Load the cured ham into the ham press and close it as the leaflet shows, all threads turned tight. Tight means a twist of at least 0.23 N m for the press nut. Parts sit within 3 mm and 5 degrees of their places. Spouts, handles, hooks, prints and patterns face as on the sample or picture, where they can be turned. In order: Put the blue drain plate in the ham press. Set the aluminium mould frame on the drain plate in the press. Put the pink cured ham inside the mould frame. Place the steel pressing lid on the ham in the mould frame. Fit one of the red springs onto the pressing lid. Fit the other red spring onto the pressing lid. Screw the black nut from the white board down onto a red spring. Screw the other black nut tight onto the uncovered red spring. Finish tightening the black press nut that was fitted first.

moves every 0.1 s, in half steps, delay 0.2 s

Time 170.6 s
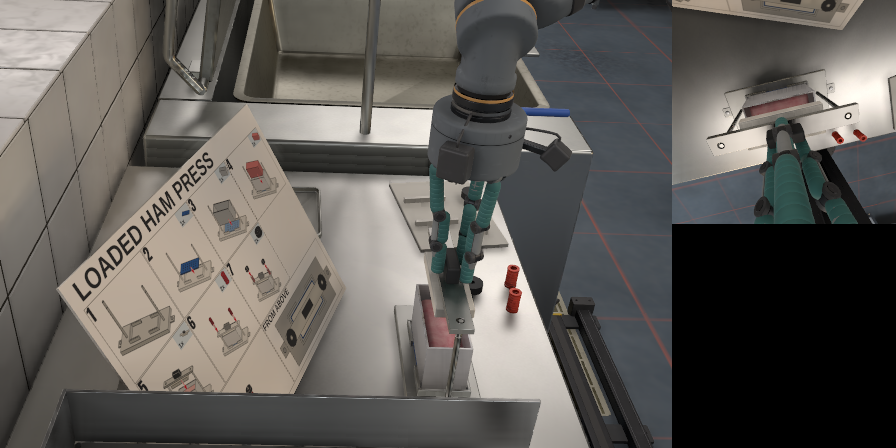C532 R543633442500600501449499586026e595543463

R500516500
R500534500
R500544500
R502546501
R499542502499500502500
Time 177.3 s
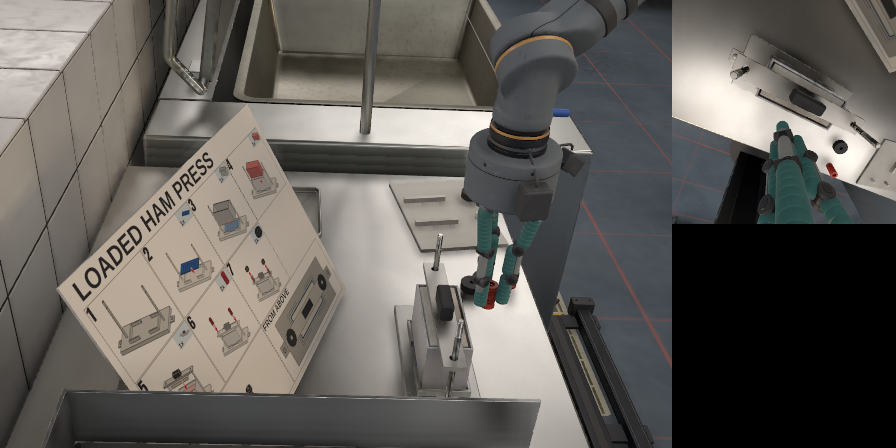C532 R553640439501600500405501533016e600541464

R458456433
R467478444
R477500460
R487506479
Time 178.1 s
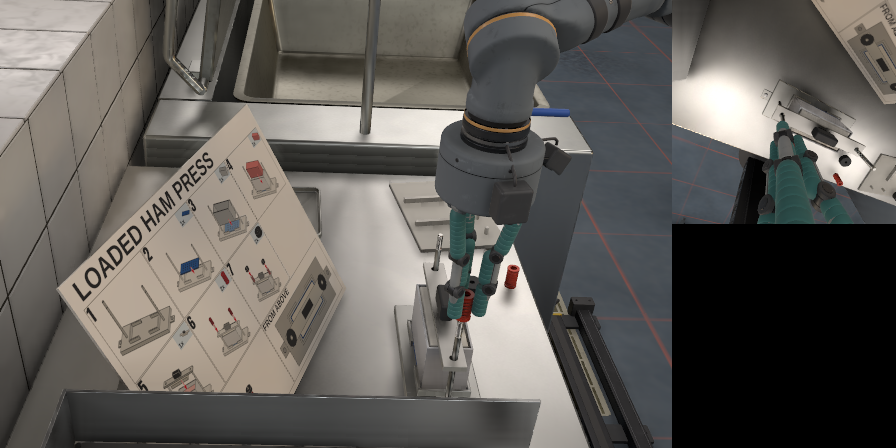C532 R542630420500600500406500533016e593549448

R498506499
R498510499
R499510502499500502500
R500510500
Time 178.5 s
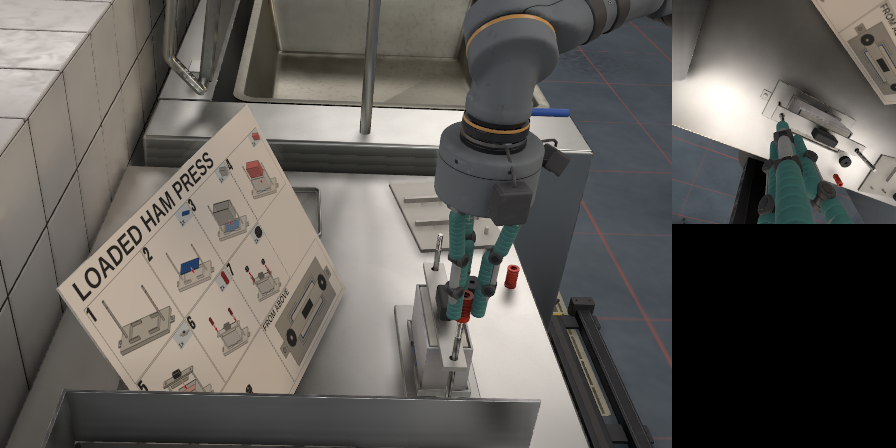C532 R542631420500600500406500533016e593549448

R500508500
R500510500
hold
hold
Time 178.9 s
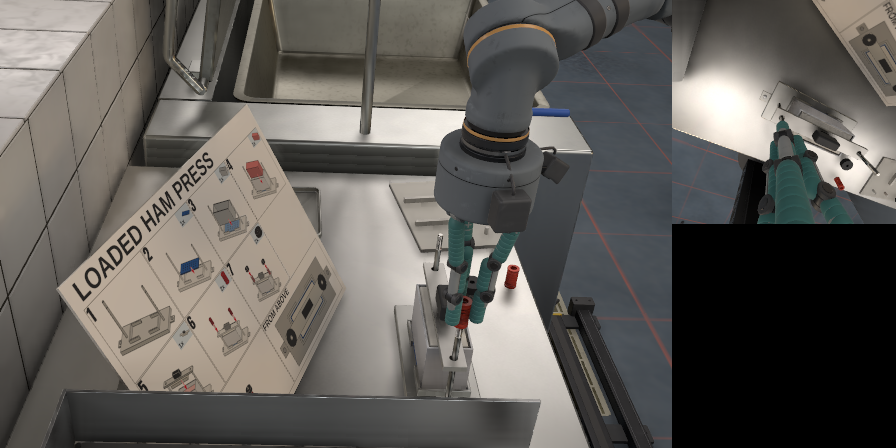C532 R542633421499600500406499533016e593550449

hold
R500512500
R500526500
R500538500
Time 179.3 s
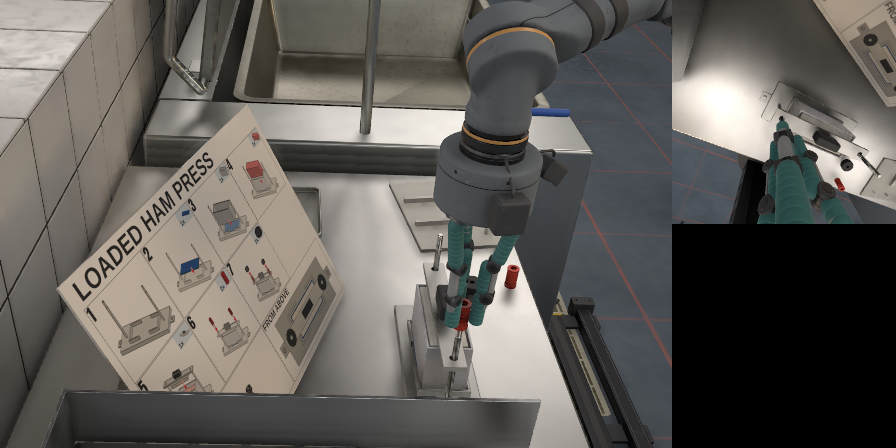C532 R542634421499600500406499533016e593550449

R500542500
R500538500
R501530498
R501518498
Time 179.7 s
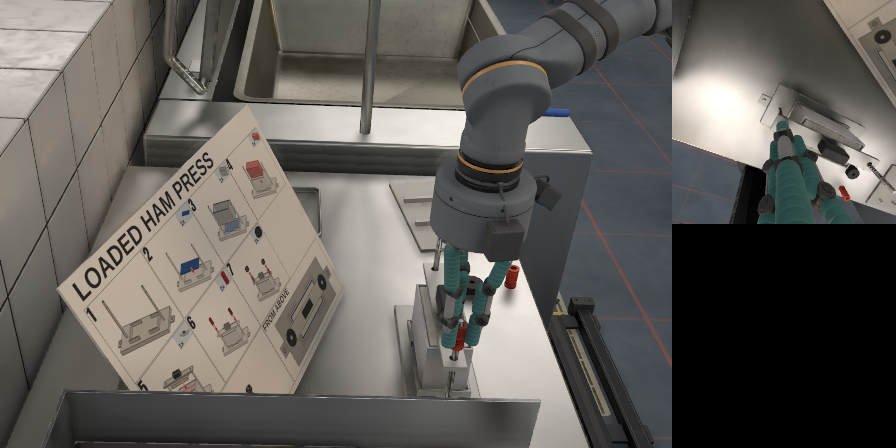C532 R542643421499600500406499533016e592552448

R500510500
R499504502
hold
R499502502501500498500
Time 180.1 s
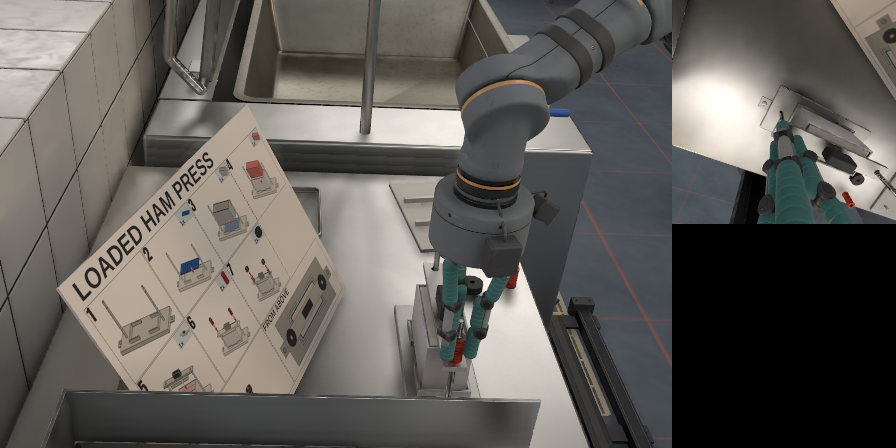C532 R542646420499600500406499533016e591553448

hold
hold
R499502502500500500513
hold
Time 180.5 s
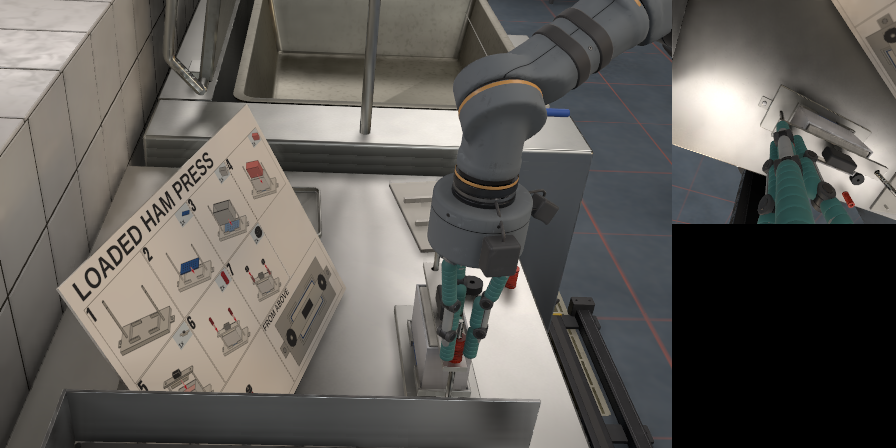C532 R542646420500600500405500533016e590553448

hold
hold
hold
hold
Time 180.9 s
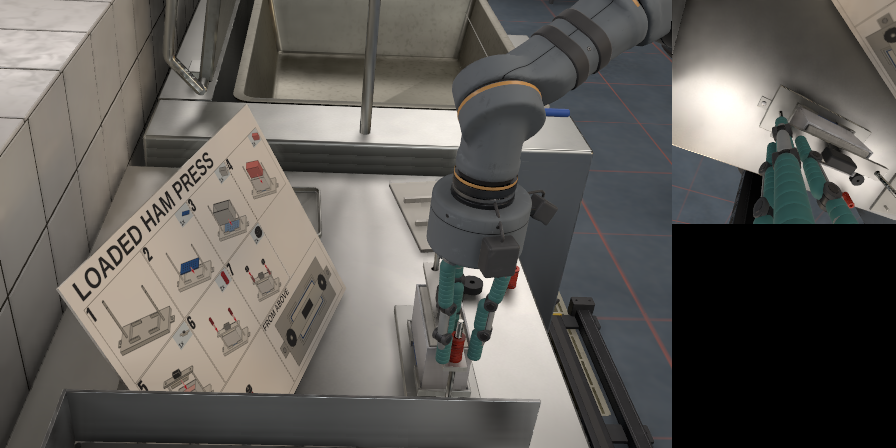C532 R542646421500600500405500533030e590554448

R500496500
R500478500
R499456502
R502428509
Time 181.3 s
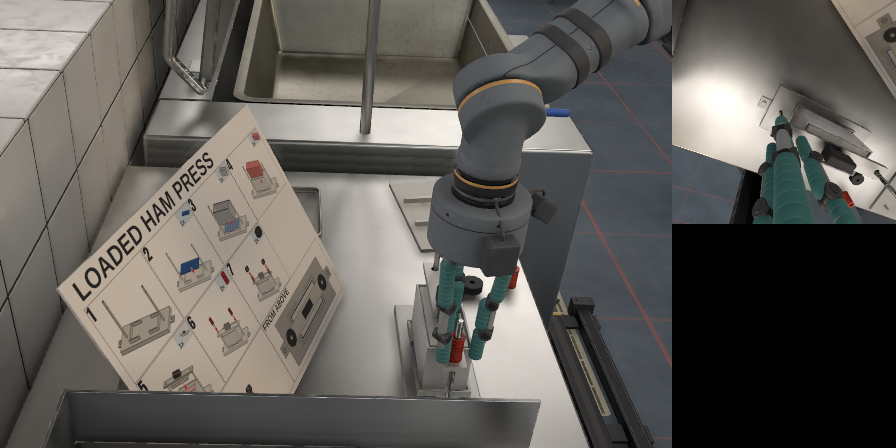C532 R542645421500600500406500533029e590553448

R504412516500500500510
R507426538
R514458558
R519502577
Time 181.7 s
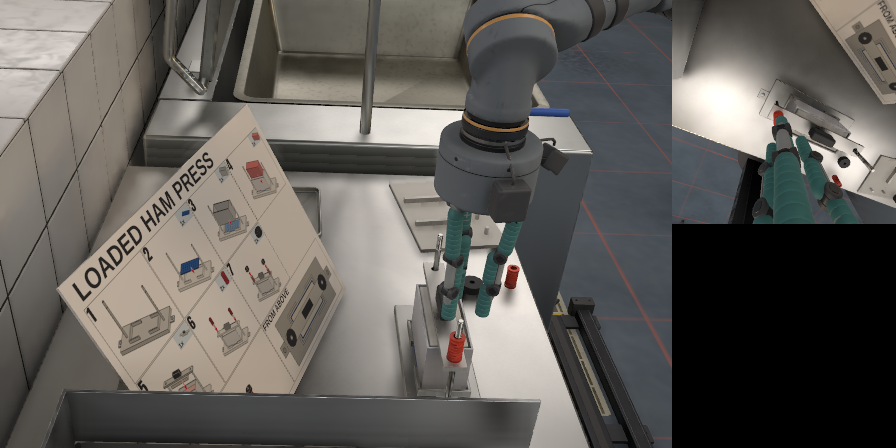C532 R542629423499600500405499533031e594548450

R523538584
R528552588
R534554588
R541552585
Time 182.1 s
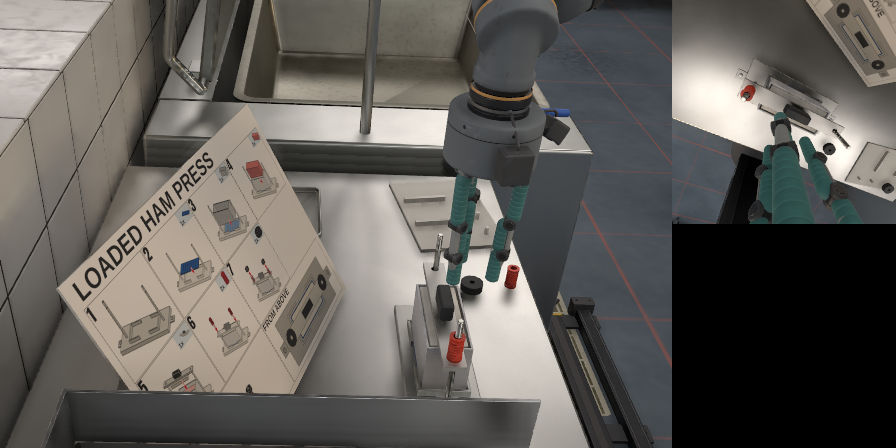C532 R547632440499600500406499533039e598542461

R544550584
R546548583502500499500
R550548584
R552548583
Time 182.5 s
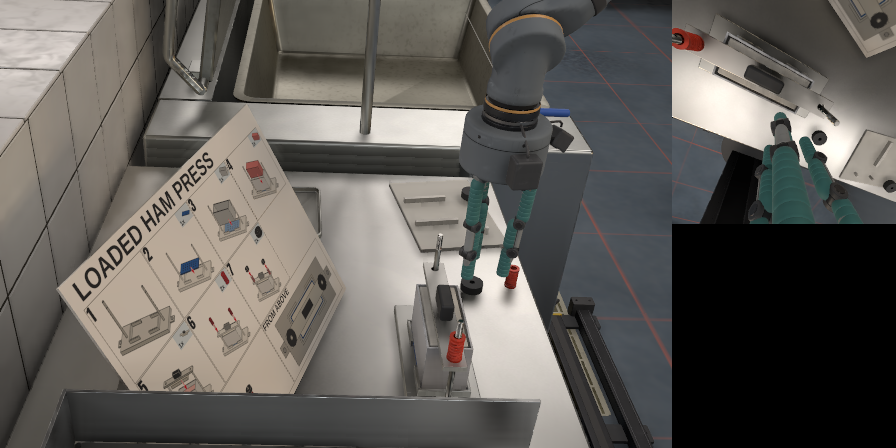C532 R556643458499600500405499533039e602538473

R555546581e513498554
R554546579
R552544578
R540538562
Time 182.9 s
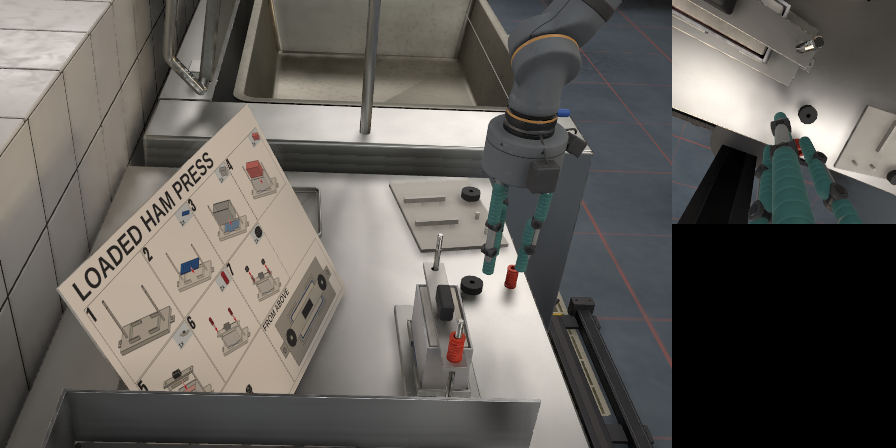C532 R568654476500600500405499532039e606536484

R525528541
R513516521
hold
hold
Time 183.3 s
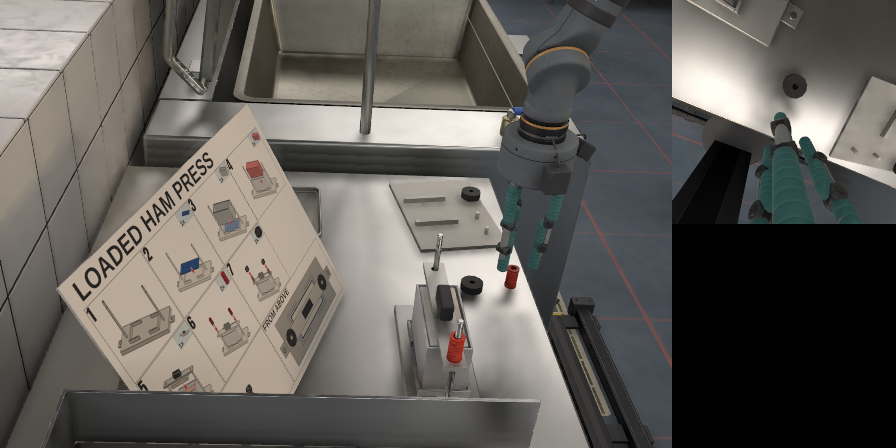C532 R575661488500600500405500532039e606537492

hold
hold
R500516500
R500532500500498500500
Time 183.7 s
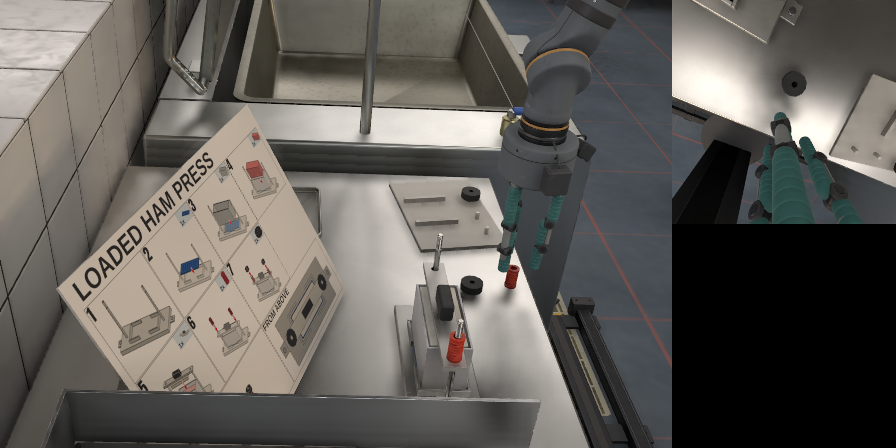C532 R576661488500600500405500532039e606537493

R500536500
R500532500
R500520500
hold
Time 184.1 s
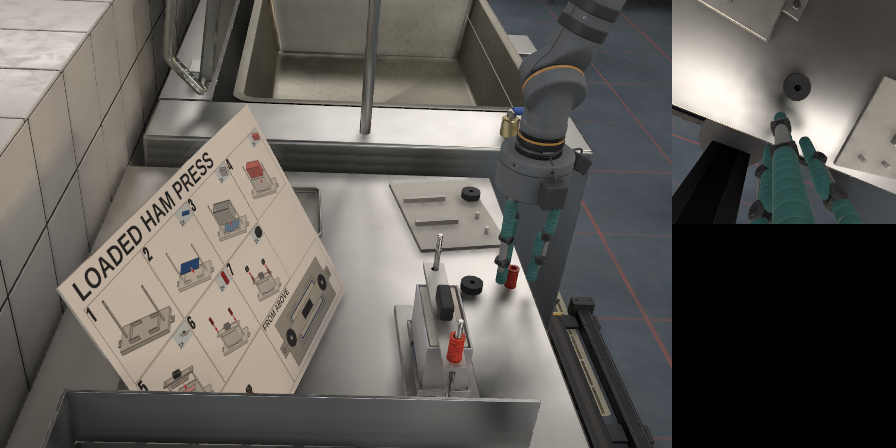C532 R576668488500600500405500532039e602540492

hold
R500498500500500500473
hold
R500500500
hold
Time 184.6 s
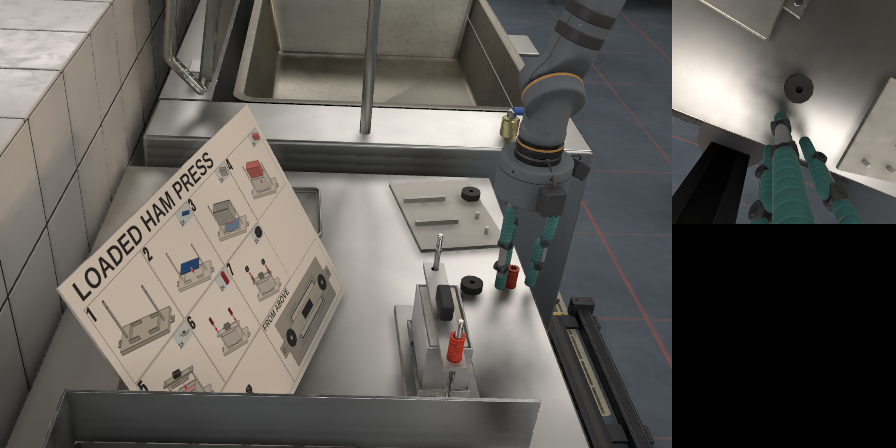C532 R576669488500600500405500532039e600542492

hold
hold
hold
hold
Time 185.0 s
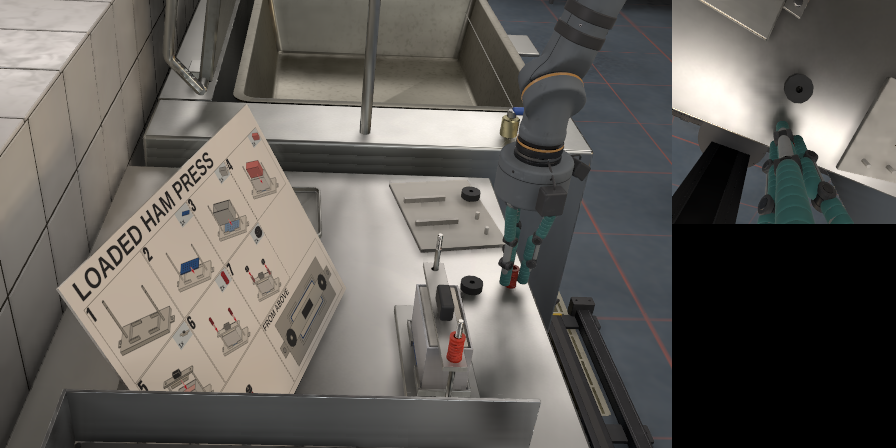C532 R576669488500600500405500532017e600542492

R500498500
R500492500
R500486500
R500490500
hold
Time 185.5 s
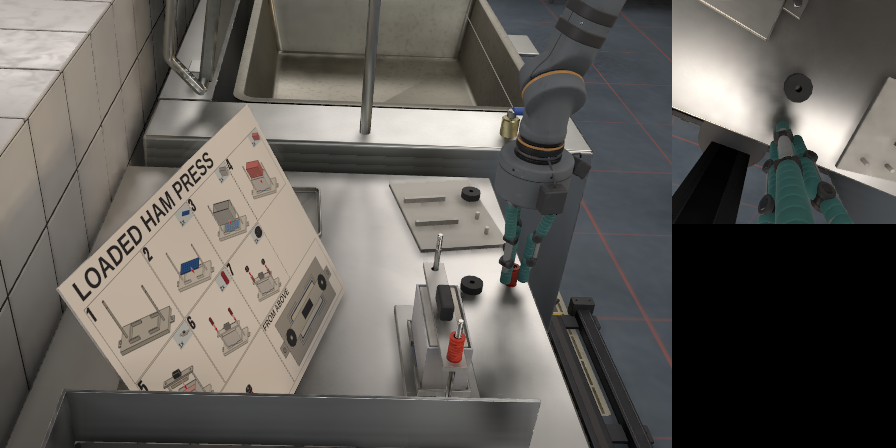C532 R576668488500600500405500532016e600541492

R500500500
hold
R498496499
R488484492
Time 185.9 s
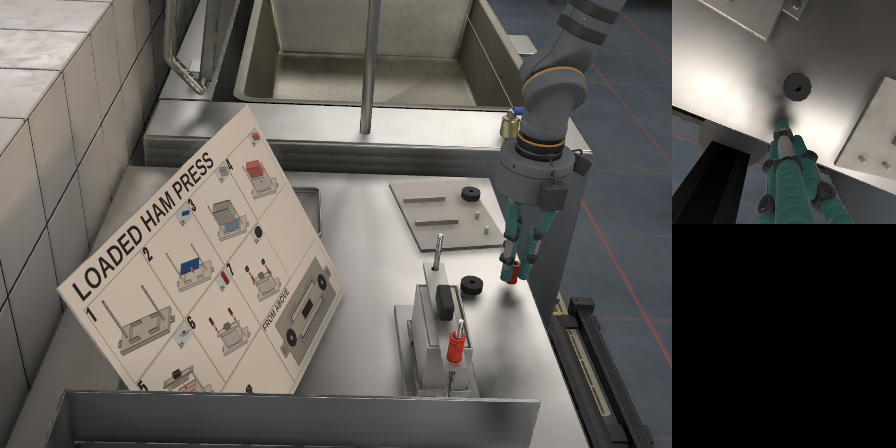C532 R576667488500600500405500532016e601541492

R472466481
R460446467
R452430458
R449420453
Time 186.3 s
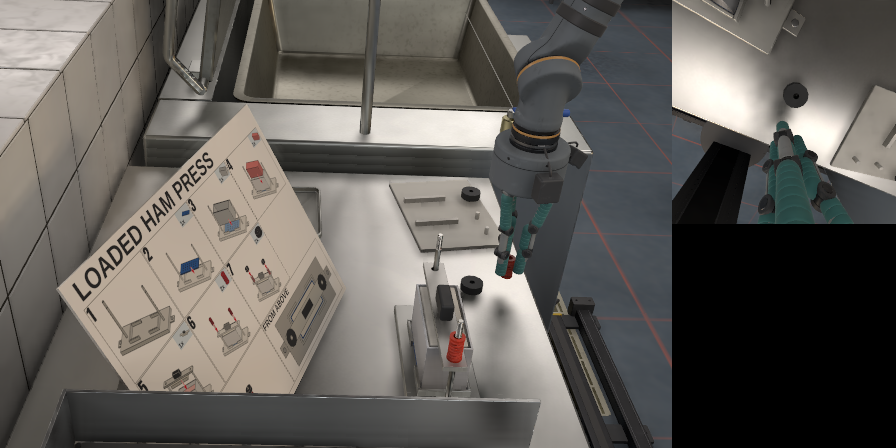C532 R572662485500600500405500532016e603539491

R447418453
R445418454
R442420457
R435426458
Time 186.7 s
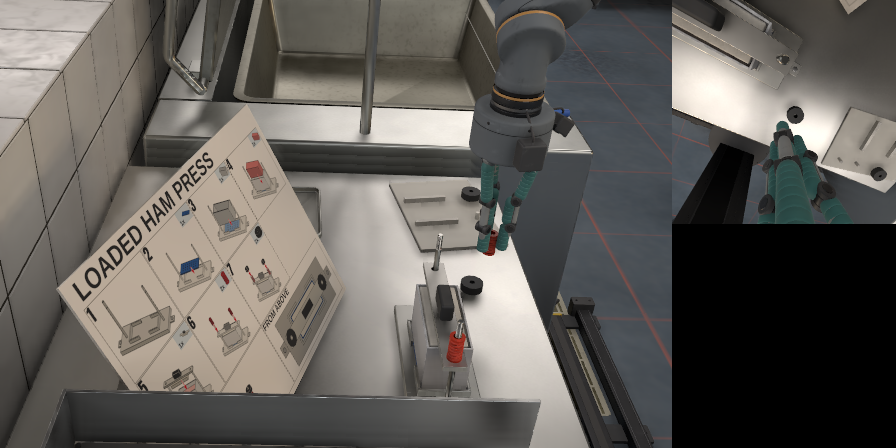C532 R560645476500600501405500532016e606536486

R431440458
R438470465
R452496473499502502500
R472506488
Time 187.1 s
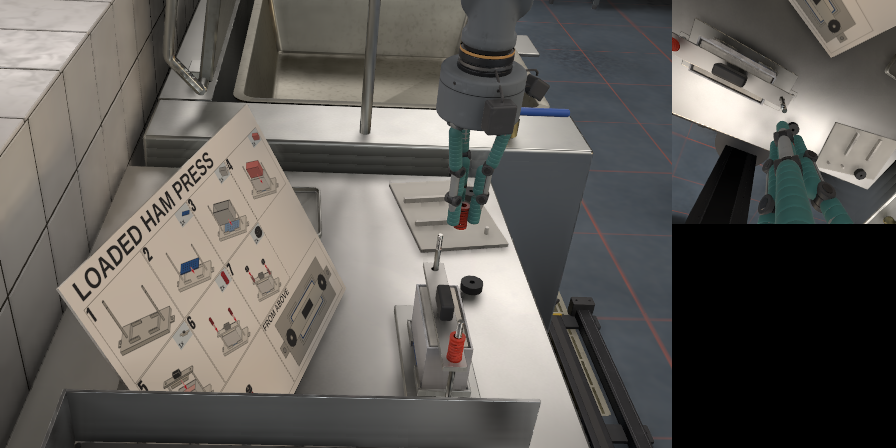C532 R546630467500600501405500532016e602537480

hold
hold
hold
R501502498
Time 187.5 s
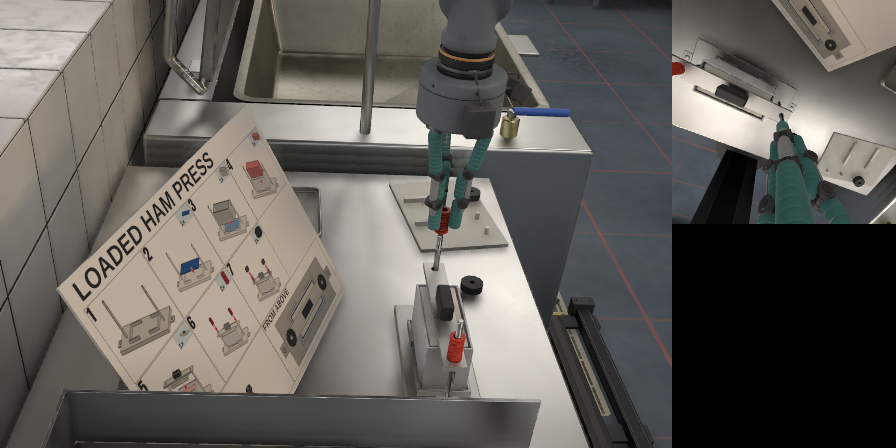C532 R541630464500600500405500533016e597541477

R501506498
R500508500
R500510500
R500510500
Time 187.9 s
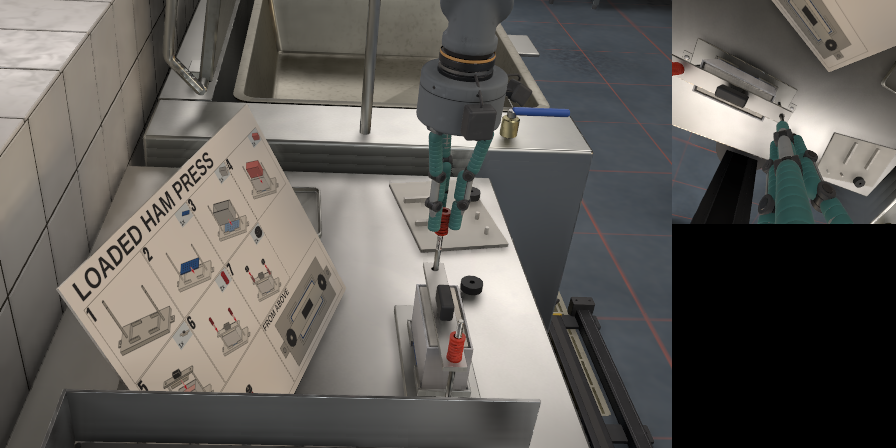C532 R542631464500600500405499532016e597541477

R500510500
R500508500
hold
hold
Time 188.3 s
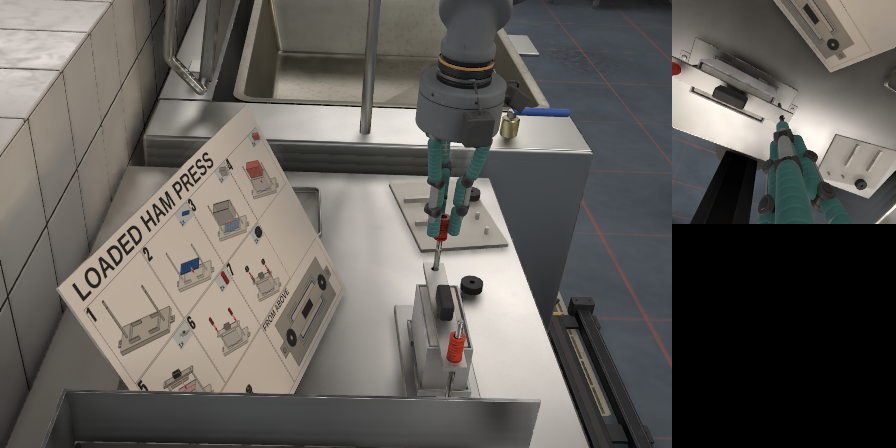C532 R542633464500600500405500532016e596541477

R500500500
hold
R500502500
R500512500
R500524500
R500536500
R500544500
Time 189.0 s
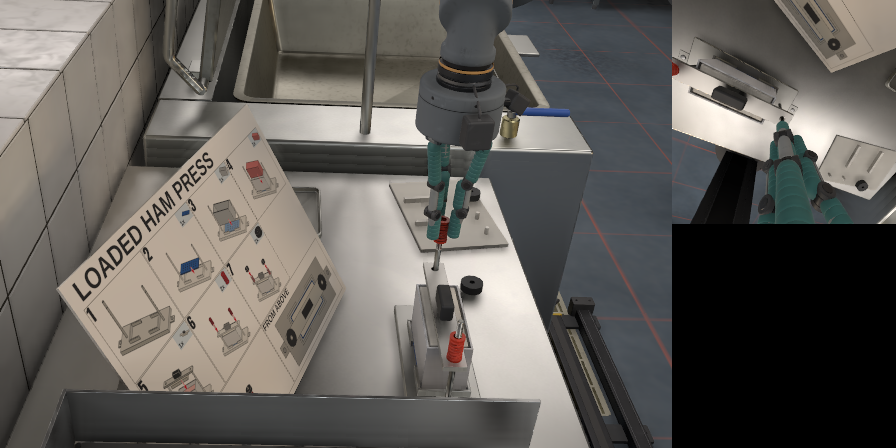C532 R542635464500600500405500533016e596542477

R500540500
R500530500
R500518500
R500510500
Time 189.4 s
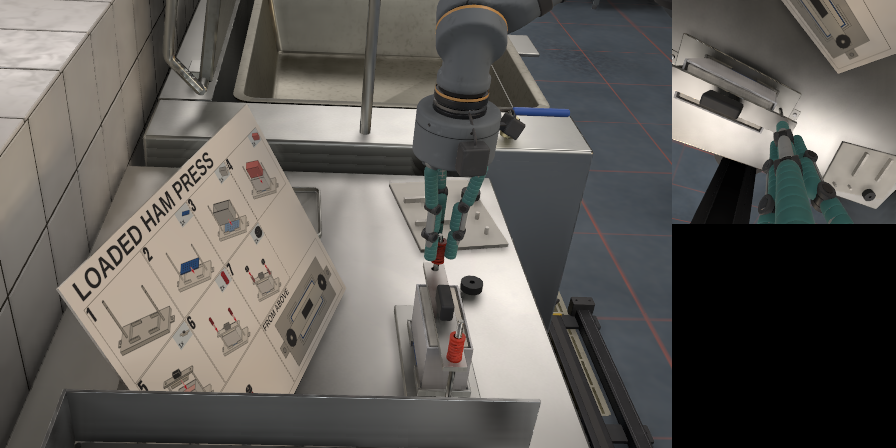C532 R542643464500600500405500532016e593544477

R500504500
hold
hold
R500502500498500499513
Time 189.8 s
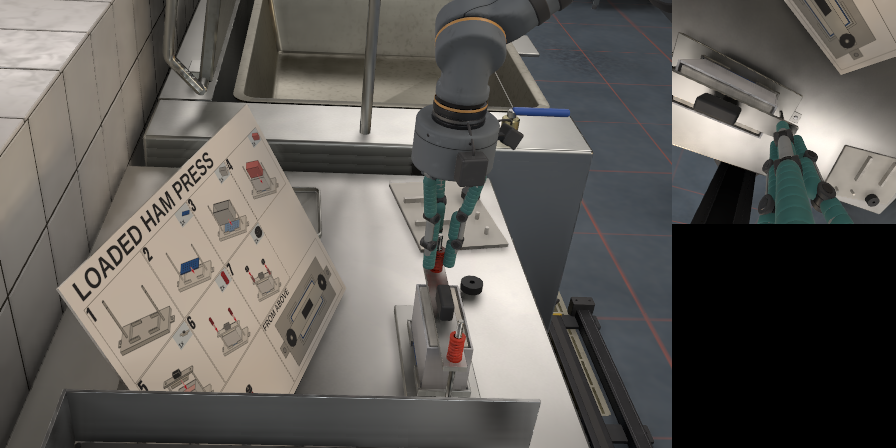C532 R542646464500600500405499533016e593545477

hold
hold
hold
hold
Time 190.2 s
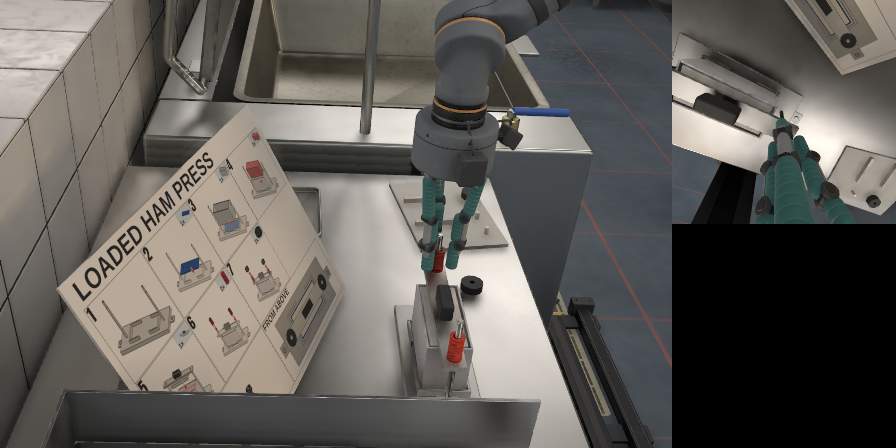C532 R542646464500600499405500533027e592545477

hold
R498488499
R499468498
R499442502
R501420511
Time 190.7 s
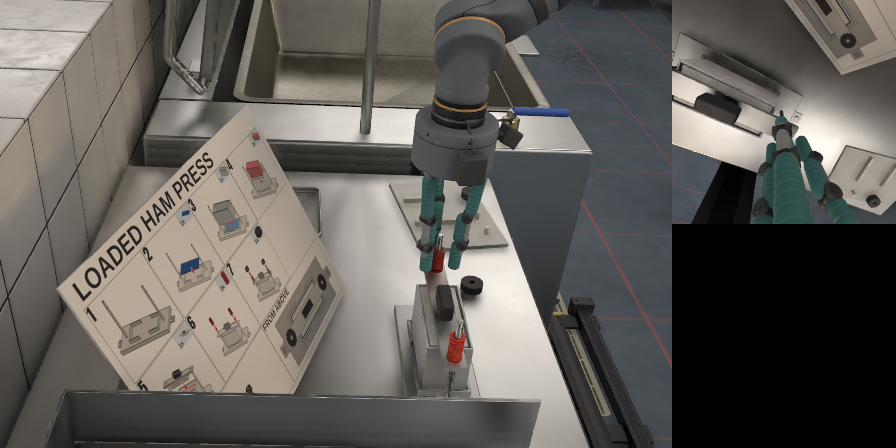C532 R541645464500600499405500533029e593545477

R506426527501500498525
R514456550
R518494572
R523528584
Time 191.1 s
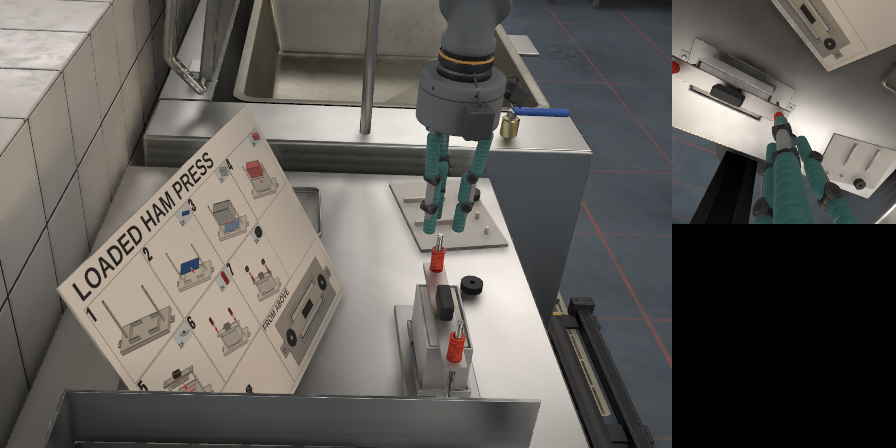C532 R542630466500600499405500533029e597540479

R526548587
R527556585
R526554587
R527550590502500501500
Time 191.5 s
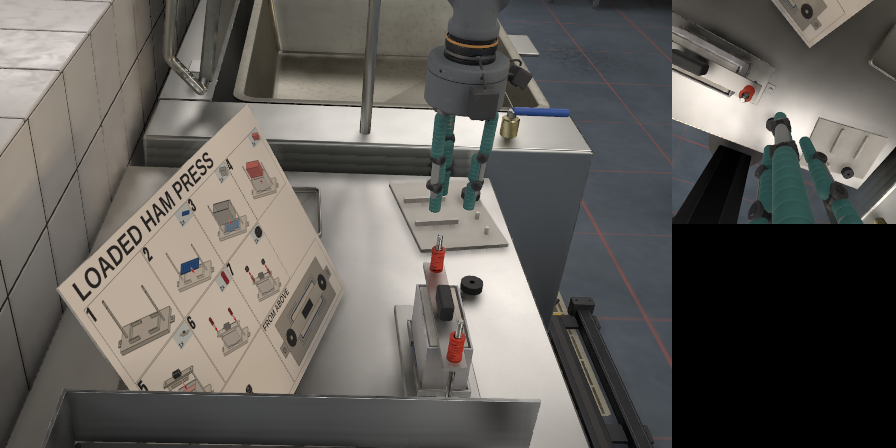C532 R547634484500600499405501533044e601538489

R529546592
R529544592
R530540595
R529536597
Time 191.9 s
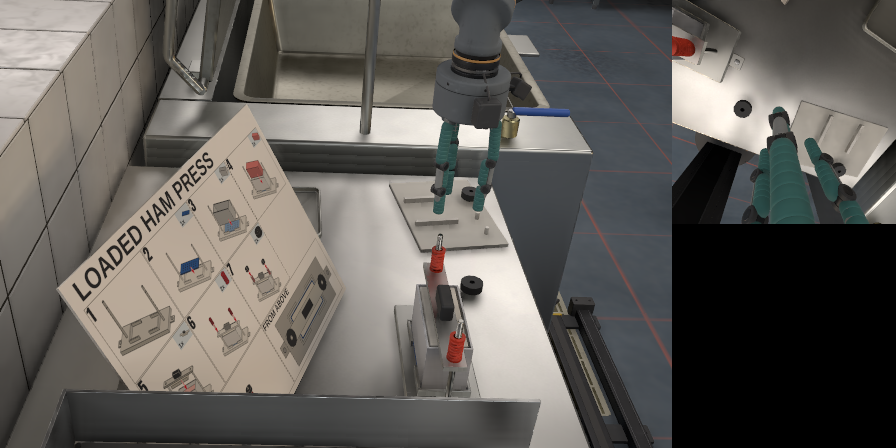C532 R553646503500600500405500532054e602539500

R529534597
R532532595
R532532595
R533534593
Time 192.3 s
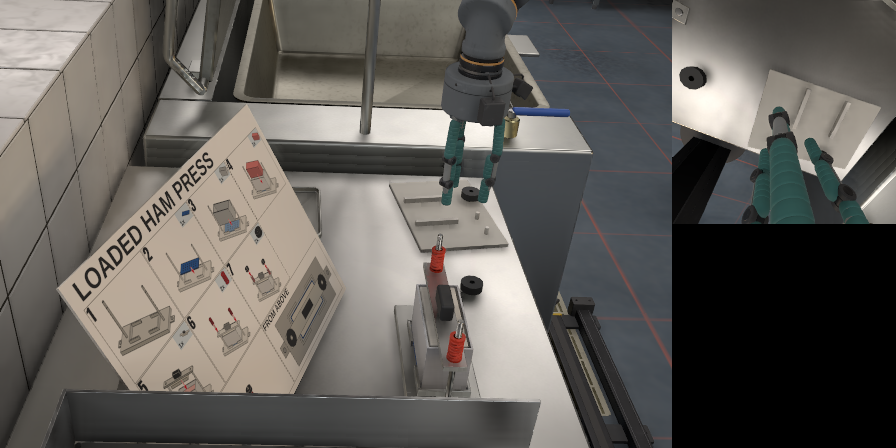C532 R560654523500600500405500532054e603542513

R530532582
R524526559
R517516534
R507506512
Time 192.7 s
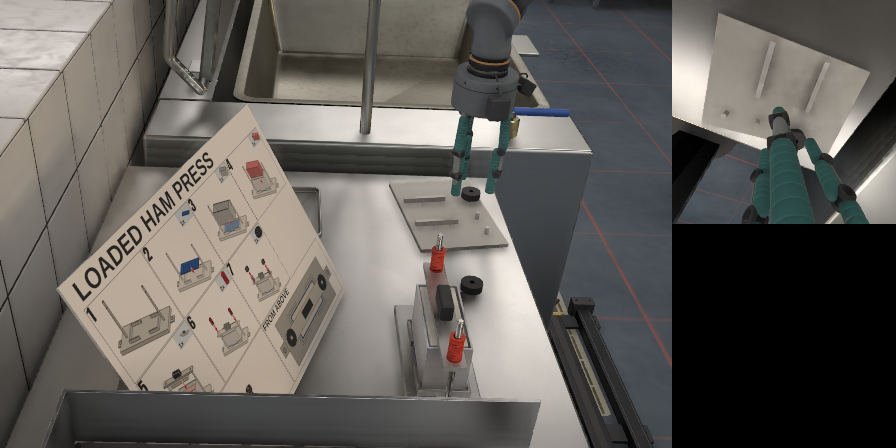C532 R567661543500600499405501532054e605546527

R501500502
hold
hold
R500512500
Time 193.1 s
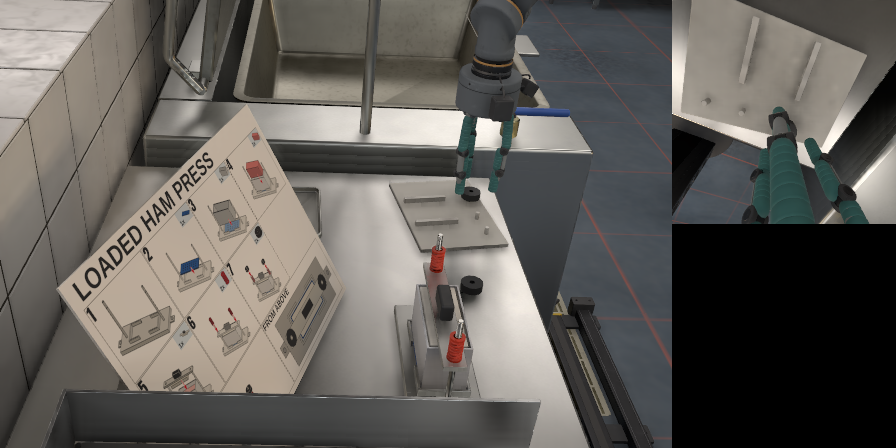C532 R569663547500600500405500532054e605547530

R499522502
R499526502
R499524502
R500516500
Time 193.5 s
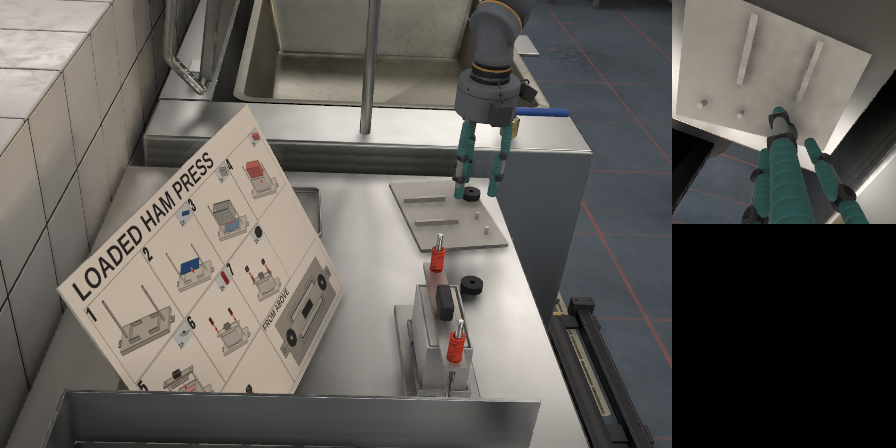C532 R569666548500600500405501532054e604548531

hold
hold
R500498500500500500473
hold
hold
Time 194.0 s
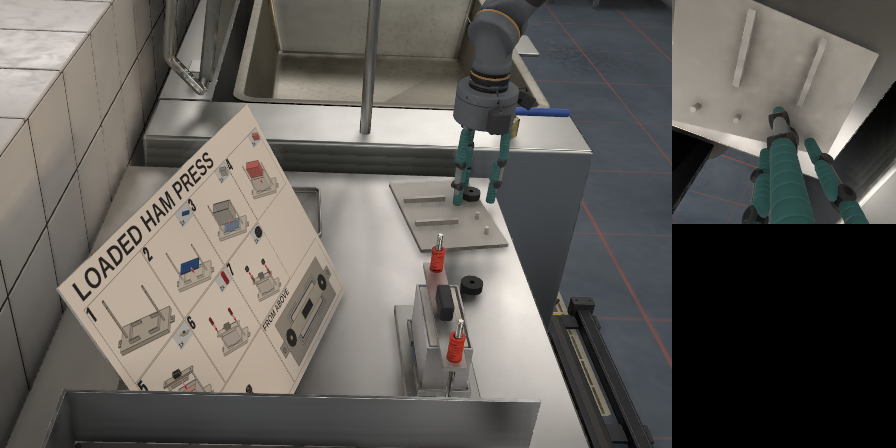C532 R569669548500600500405500532054e603550531

hold
hold
hold
hold
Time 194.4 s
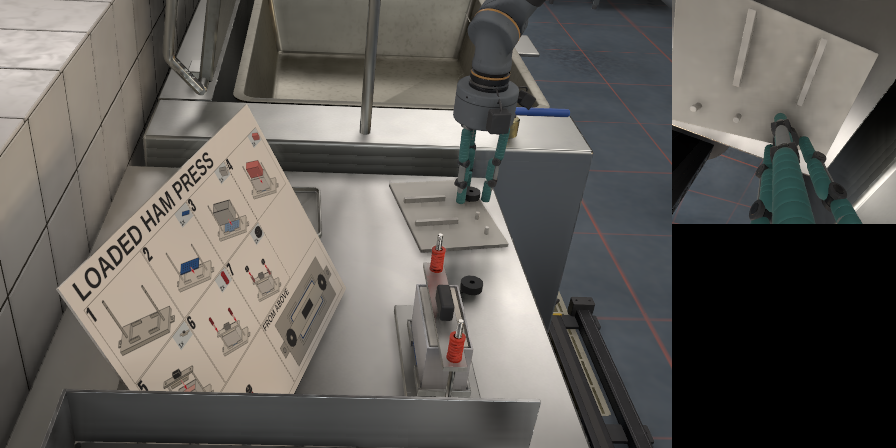C532 R569669548500600500405500532033e603550531

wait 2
R500492500
R500486500
R500482500
R500482500
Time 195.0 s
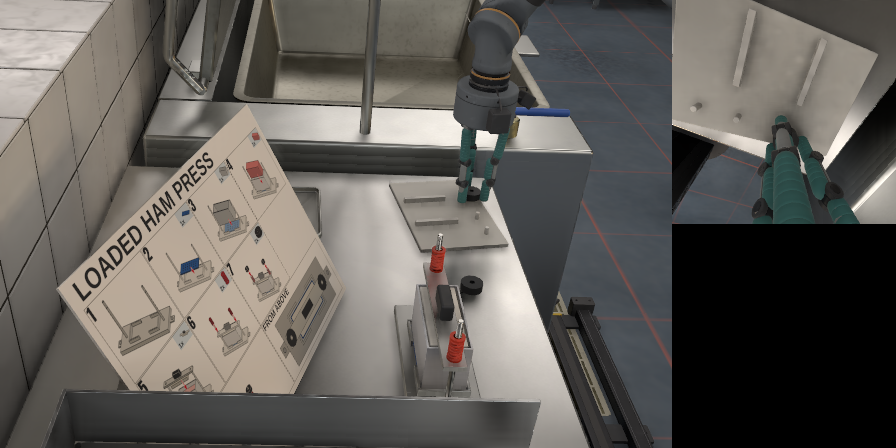C532 R569668548500600500405500532031e603550531

hold
hold
R500500500
hold
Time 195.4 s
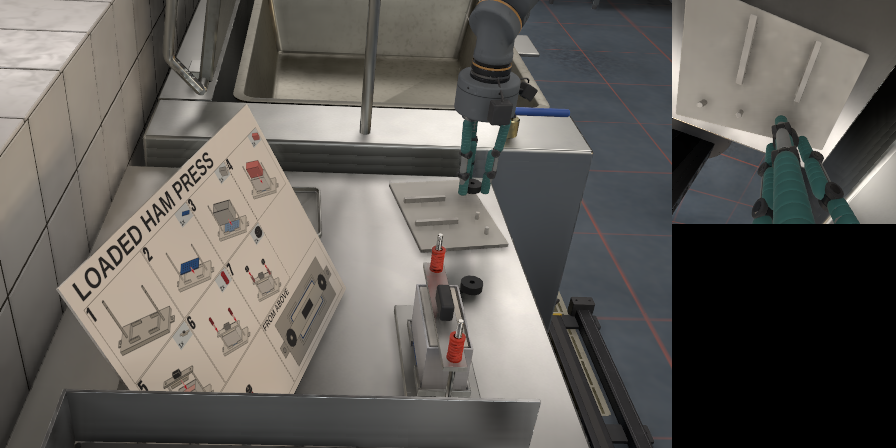C532 R569665548500600500405500532031e604548530

R499498498
R493488481500498500500
R485474460500496500500
R476462434501492498500
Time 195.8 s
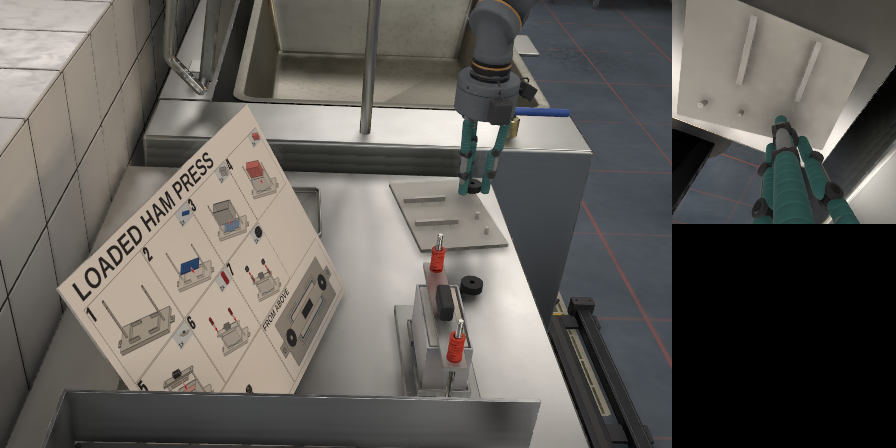C532 R569665547500600500405500532031e604548530

R470456414501488498500
R468454405500484500500
R469454401500482500500
R471456402498480499500
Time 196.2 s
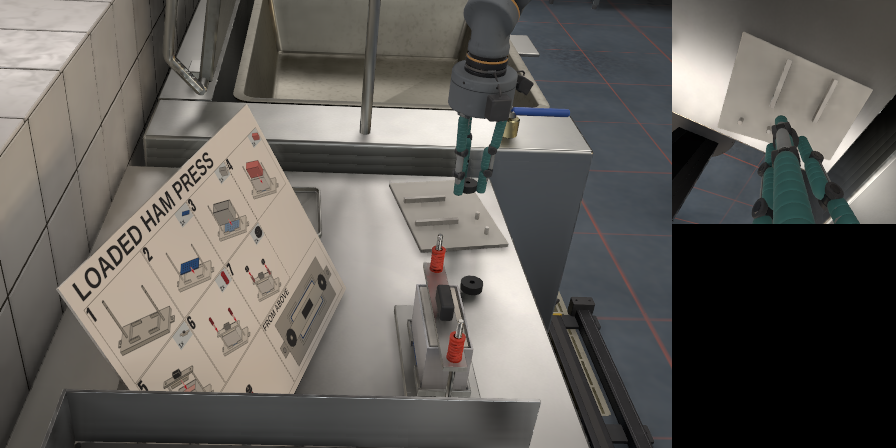C532 R563656532501600500403501525031e604543521

R472458400499480498500
R469458401500478500500
R470458399500478500500
R471456402498476499500
